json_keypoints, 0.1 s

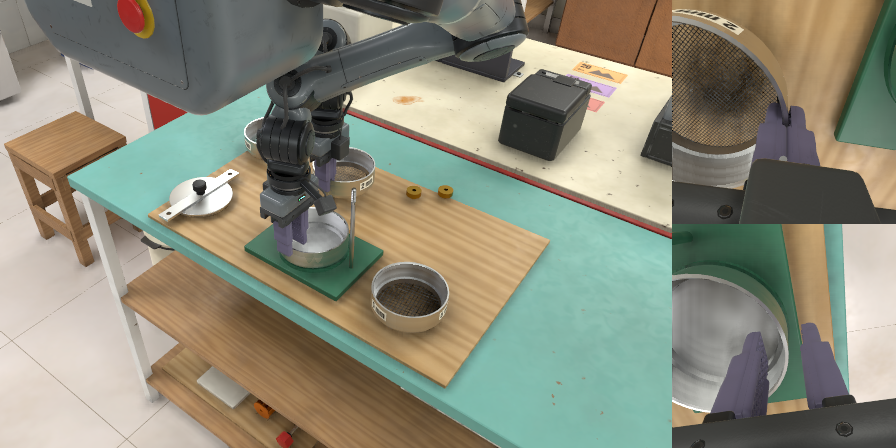R 168 0 86, 0 0 -100, -100 -1 0, 28. L 362 78 64, 0 -1 -100, -100 -1 0, 4. Base. Camera -421 -533 791, 61 46 -64, 61 -80 1
{"right": {"points": [167.6, -0.2, 205.7, 191.9, 0.4, 85.7, 143.7, -0.1, 85.7]}, "left": {"points": [361.6, 78.8, 184.3, 349.8, 78.0, 64.2, 374.1, 78.2, 64.3]}, "base": [0.0, 0.0, 0.000]}

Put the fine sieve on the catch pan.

{"right": {"points": [167.8, -21.7, 245.7, 193.7, -21.5, 125.8, 142.4, -21.9, 125.6]}, "left": {"points": [342.6, 70.5, 222.3, 333.0, 69.8, 102.2, 353.3, 70.0, 102.3]}}
